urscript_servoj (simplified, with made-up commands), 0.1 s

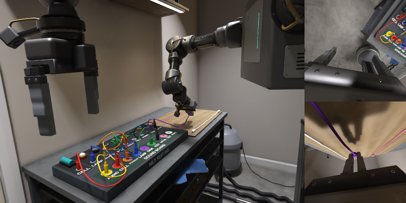R joints 89 27 -146 109 -83 -10 103, 352 -477 60, -22 -70 -68, 95 -31 0, 11. L joints -48 134 40 108 -66 21 144, 490 400 284, 0 0 -100, 0 -100 0, 110. Torso joints 748. Base. Camera 276 676 364, 26 -95 -19, -97 -25 -5
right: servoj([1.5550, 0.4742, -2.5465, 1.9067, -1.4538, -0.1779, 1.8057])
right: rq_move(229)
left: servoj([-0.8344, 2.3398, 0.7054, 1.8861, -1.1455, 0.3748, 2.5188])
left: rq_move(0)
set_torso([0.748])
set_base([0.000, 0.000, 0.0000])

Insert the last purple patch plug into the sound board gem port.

right: servoj([1.7304, 0.5333, -2.5229, 2.0502, -1.4095, -0.0907, 1.8178])
right: rq_move(255)
left: servoj([-0.8371, 2.3389, 0.7050, 1.8872, -1.1434, 0.3714, 2.5197])
set_torso([0.750])
set_base([0.000, 0.000, 0.0001])
